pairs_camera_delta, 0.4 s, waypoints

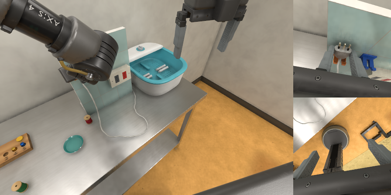R 131 -118 340, 0 67 74, 97 -19 17, 110. L -268 -105 533, -55 -13 83, 77 -48 43, 34. Camera 630, 0 -67 -75

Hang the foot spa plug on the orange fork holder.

R: position x=+0 y=+0 z=+0 | L: position x=+0 y=+0 z=+0 grip=+28
